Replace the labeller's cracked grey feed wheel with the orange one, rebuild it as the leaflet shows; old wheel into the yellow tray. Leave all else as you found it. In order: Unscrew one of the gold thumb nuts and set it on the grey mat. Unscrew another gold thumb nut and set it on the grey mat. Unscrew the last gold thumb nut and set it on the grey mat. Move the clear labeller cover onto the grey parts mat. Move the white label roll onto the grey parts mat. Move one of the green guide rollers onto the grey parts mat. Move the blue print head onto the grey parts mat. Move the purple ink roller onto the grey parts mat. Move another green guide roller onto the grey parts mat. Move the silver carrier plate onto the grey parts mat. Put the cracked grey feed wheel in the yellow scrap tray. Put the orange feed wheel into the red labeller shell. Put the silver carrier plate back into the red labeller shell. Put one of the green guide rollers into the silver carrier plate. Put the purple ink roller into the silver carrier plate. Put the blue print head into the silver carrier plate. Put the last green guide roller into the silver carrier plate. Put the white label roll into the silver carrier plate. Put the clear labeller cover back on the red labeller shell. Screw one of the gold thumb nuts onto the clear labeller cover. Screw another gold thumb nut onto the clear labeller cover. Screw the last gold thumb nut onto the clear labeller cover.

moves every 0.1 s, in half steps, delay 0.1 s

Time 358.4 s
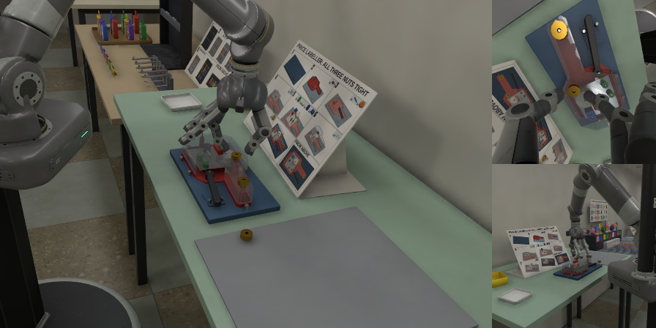C531 R506622480500600500401500490035t500470676i530623659m500528678r470625657e422510509

R498498501502392499500
R500498500502392499500
R502500499500392500500
R500500500500392500500
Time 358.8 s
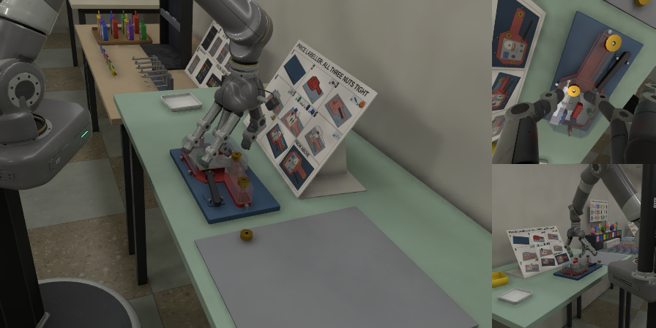C531 R506622480500600500442500418035t500470676i530622659m500528678r470625657e422503497

R500498500500392500500
R499498498502392499500
R500500500502392499500
R500500500500394500500
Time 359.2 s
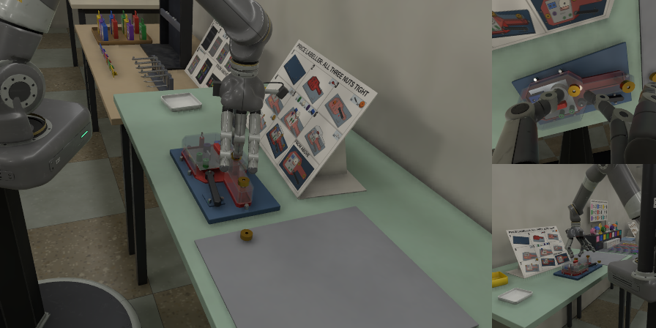C531 R506621480500600500524500403035t500470676i530622659m500528678r470625657e422499487

R498500501500394500500
R500500500500396500500
R499498498500396500500e502496482
R500500500500398500500
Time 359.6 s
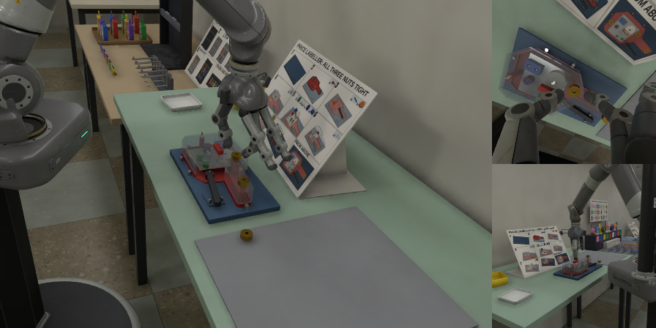C531 R506621480500600500588500452035t500470676i530622659m500528678r470625657e423498481

R500500500500398500500
R501500497500398500500
R500500500501398502500
R498500501501400502500
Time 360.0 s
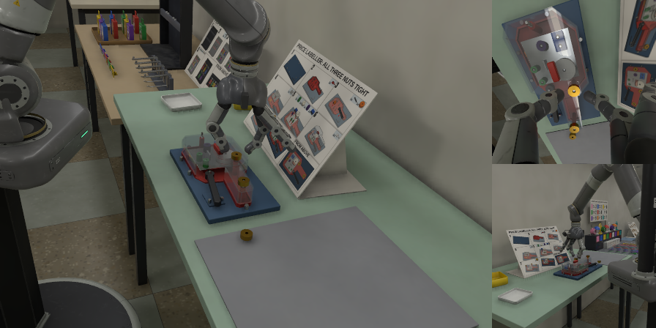C531 R506621480500600500596500529035t500470676i530622659m500528678r470625657e424497476

R500500500500402500500
R499500498500402500500
R500500500500402500500
R500500500500402500500
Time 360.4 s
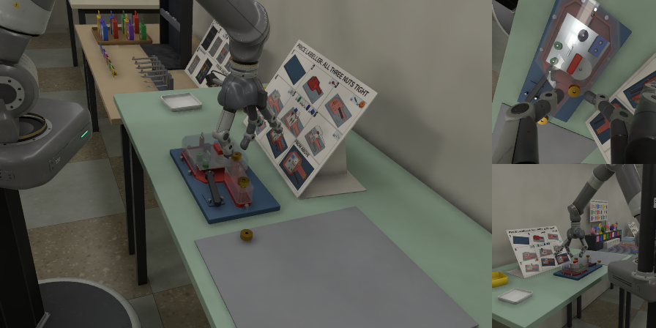C531 R505622480500600500548500588035t500470676i530622659m500528678r470625657e424497472

R500498500500402500500e499500491
R500498500500402500500
R500500500500400500500
R501500497500402500500
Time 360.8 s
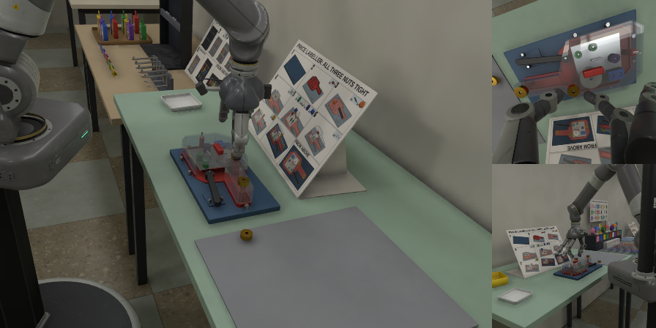C531 R505621480500600500472500596035t500470676i530622659m500528678r470625657e424497469

R502500499500402500500
R500504500500400500500
R500514500500400500500
R500518500500412500500
